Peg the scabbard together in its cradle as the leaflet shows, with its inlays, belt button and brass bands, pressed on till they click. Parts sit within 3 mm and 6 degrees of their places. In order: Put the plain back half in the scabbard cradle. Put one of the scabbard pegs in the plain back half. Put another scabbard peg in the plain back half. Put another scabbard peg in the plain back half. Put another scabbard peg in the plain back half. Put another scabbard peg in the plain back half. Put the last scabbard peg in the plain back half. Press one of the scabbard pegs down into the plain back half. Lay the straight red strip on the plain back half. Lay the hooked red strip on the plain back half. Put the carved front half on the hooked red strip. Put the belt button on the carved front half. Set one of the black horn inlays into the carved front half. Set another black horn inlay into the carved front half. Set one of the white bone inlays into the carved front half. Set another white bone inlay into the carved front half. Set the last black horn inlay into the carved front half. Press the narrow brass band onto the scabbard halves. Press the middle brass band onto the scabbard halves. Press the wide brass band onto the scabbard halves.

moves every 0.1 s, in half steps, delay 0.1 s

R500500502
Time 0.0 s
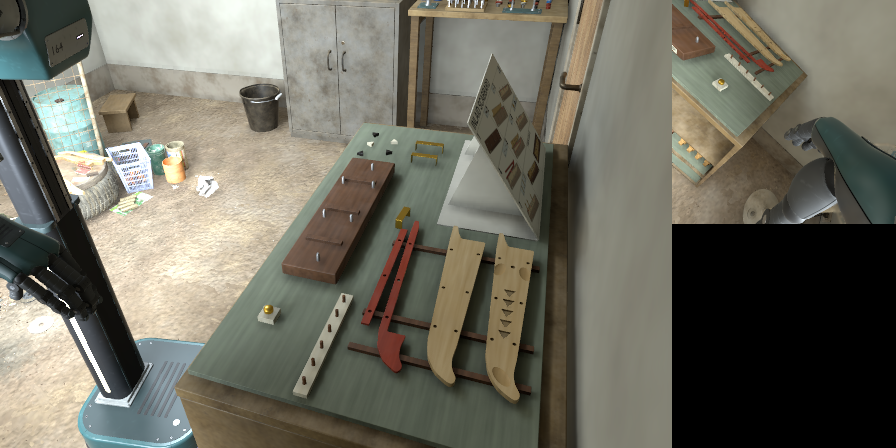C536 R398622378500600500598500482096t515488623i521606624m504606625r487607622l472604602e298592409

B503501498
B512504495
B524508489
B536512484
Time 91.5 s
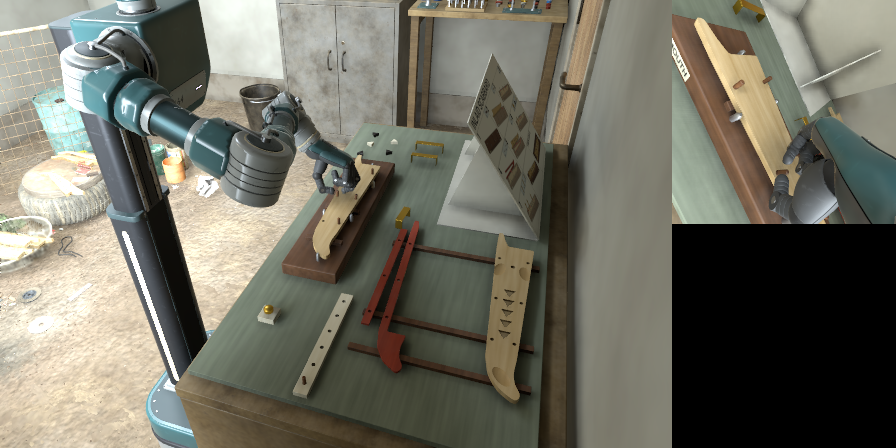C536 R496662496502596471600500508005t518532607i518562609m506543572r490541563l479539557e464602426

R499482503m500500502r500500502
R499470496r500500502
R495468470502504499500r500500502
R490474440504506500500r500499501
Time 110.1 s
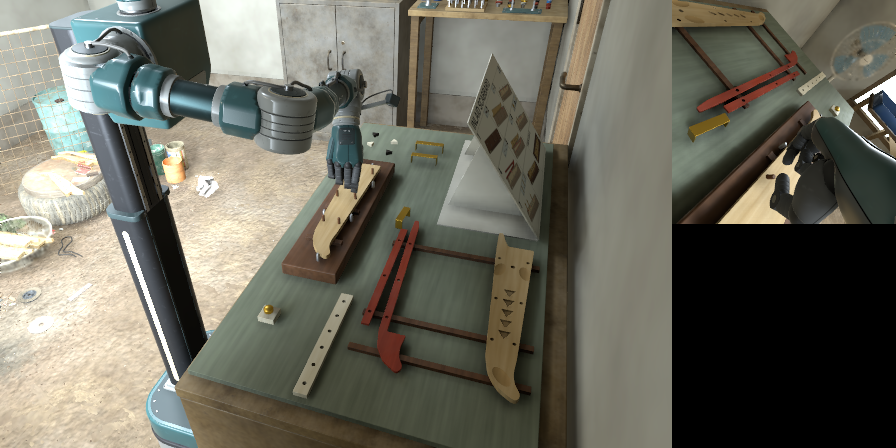C536 R504654493500600500494500400003t517533606i518560608m506544574r490540566l479539559e475590446

hold
hold
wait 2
Rt501497505i500504505m500500504
Rt500485514i498517515m499505522
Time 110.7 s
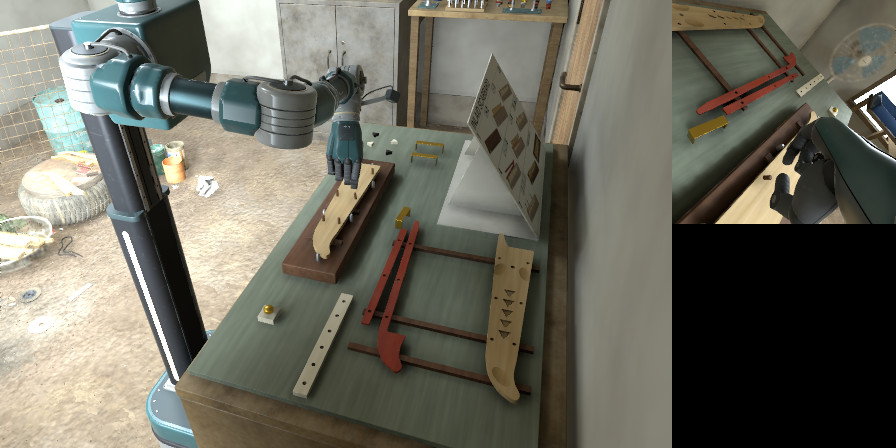C536 R505653493500600500494500400005t517533607i518561609m506544575r490540566l479539559e475589446

Rt501468518i500533517m498528544
Rt501464512i505535510m499551544
Rt498473504i504525502m501551527
Rt497484498i505512498m502536507
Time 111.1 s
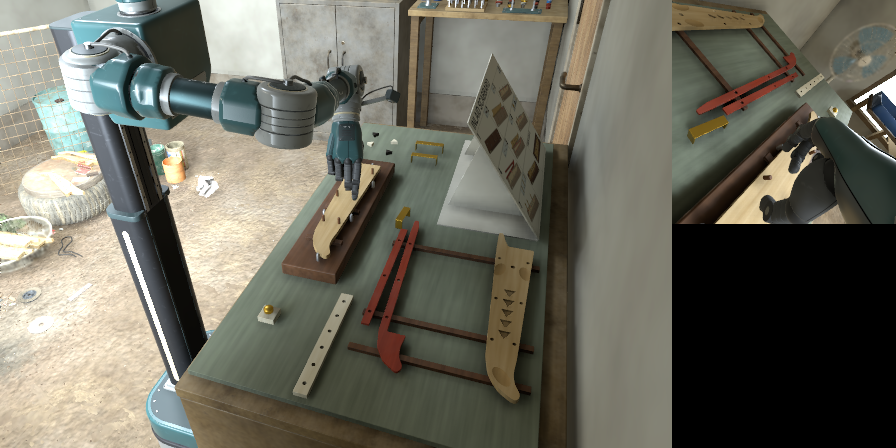C536 R505653493500600500494500400074t518499625i520597626m504580623r490540566l479539559e475589446

Ri503506499m502518500
Rt499496499
Ri501501500
R497498499500498500500t500510502i500492502m500496500
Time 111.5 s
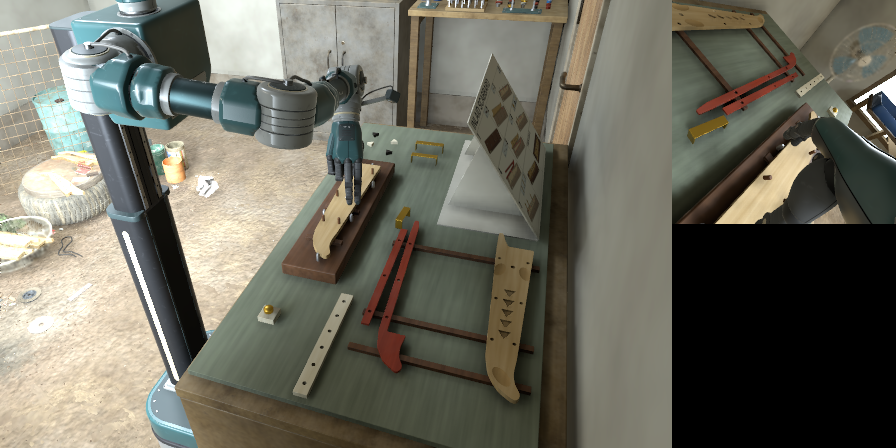C536 R505653493500600500494500400096t515488623i524606624m507606625r490540566l479539559e475589446

R501490487500490500500t500516501i500487501m500490500e499474485
R505484473500480500500t500515501i500486501m500488500
R508484459500472500500t500510500i500490500m500488500
R508492448498466501500t500511500i500489500m500488500
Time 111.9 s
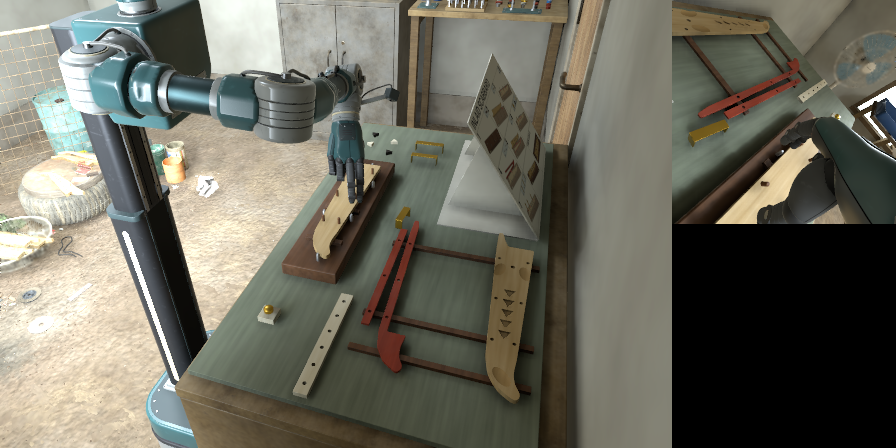C536 R505651489500600500504500400075t515503625i523592626m507595625r490540566l479539559e474584441

R511498444500462500500t500513500i500489500m500488500
R513502444500460500500t500512500i500490500m500488500
R511504444500460500500t500510500i500489500m500488500
R512504446500460500500t500509500i500488500m500488500e468474439
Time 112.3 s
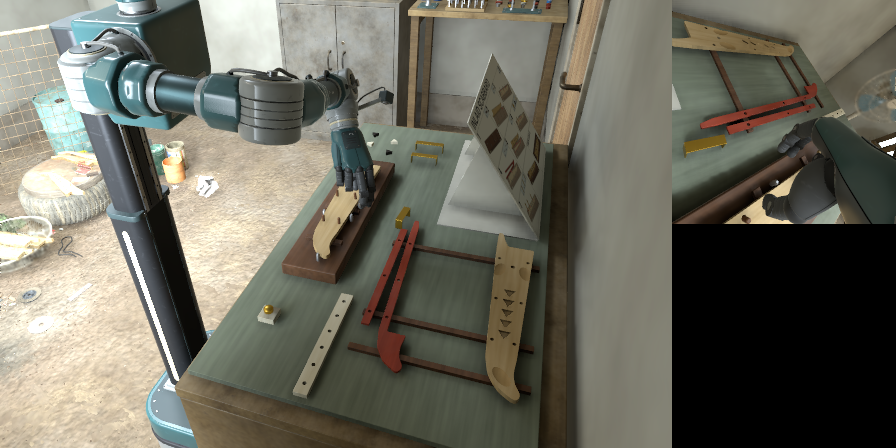C536 R509651476500600500534500406044t515518625i523577626m506578625r490540566l479539559e469579428

R512506446500462500500t500509500i500488500m500488500e466478440
R512508446500462500500t500503500i500493500m500495500e463478443
R510510447500462500500t500504500m500495500
R512512446500462500500t500503499i500497499m500498499
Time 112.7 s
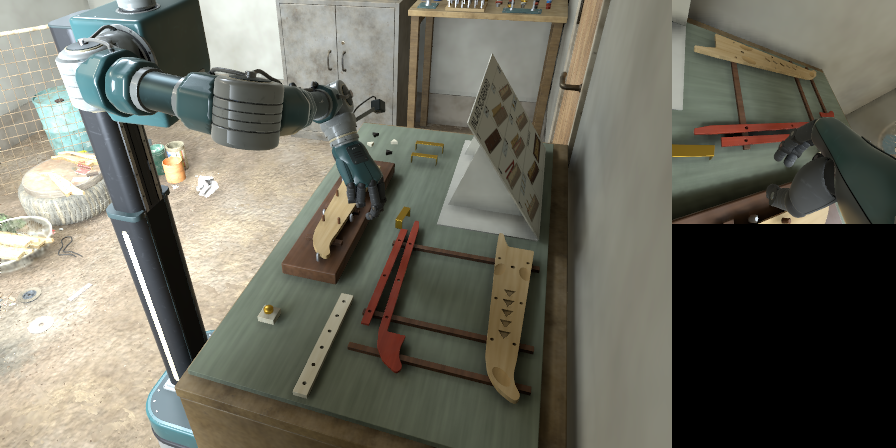C536 R511653464499600500559500419027t515525625i523566626m506568625r490540566l479539559e462575416

R512510446499462498500t500509498i500495499m500495499r500501498l500500498
R512514446500460500500t500501500i500500499m500499500r500501500l500499500
R512514446502460499500i500502500r500500501l500500501
R512516446502462499500l500500501e451494455
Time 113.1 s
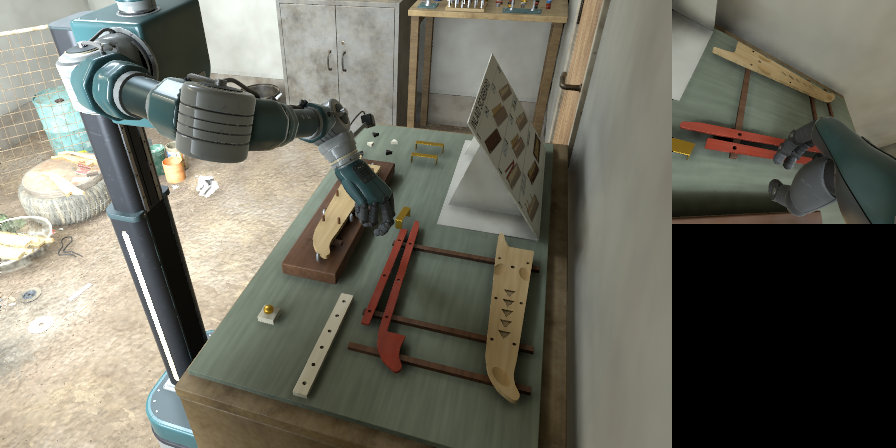C536 R514656452499600500579500439020t515529624i523565625m506565625r490540566l479539559e452574405

R512520446499462498500
R511522451499464498500
R508528459500470500500
R506526472502480499500
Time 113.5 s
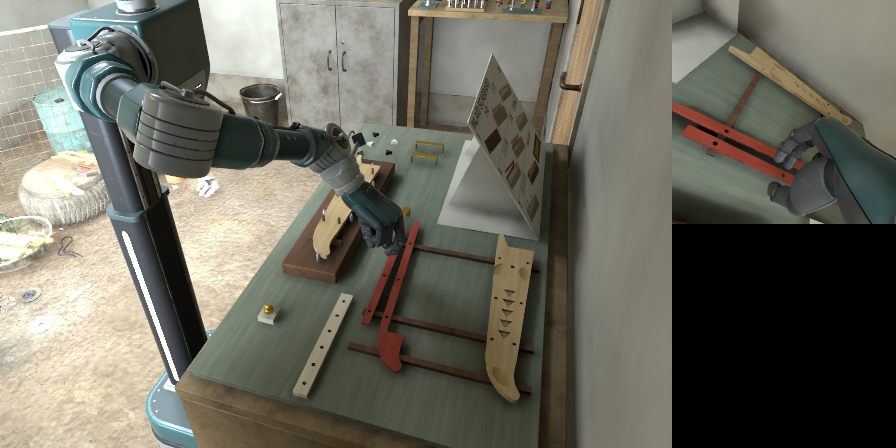C536 R517661442500600499592500461022t515528625i524566625m506565625r490540566l479539560e444574398

R503516486500490500500
R499504498500496500500
hold
hold
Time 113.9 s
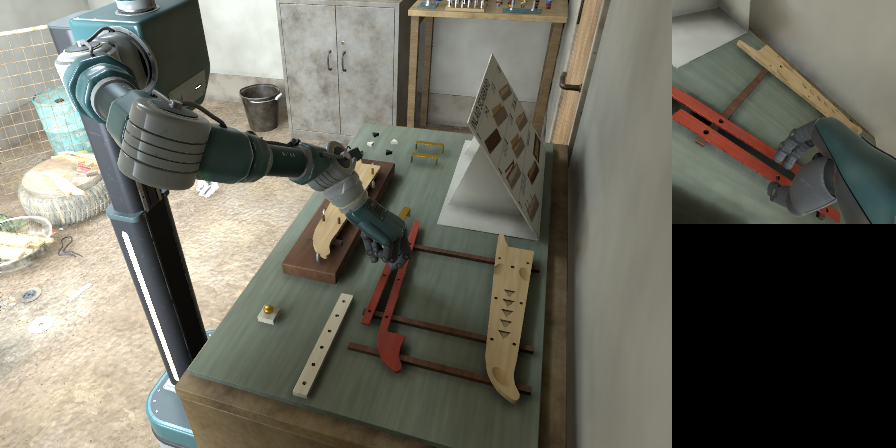C536 R517663440500600500594500465022t515528625i524566625m506565625r490540566l479539560e442575397

hold
R499502503
R503516503
R509530501501502497500
R507532502
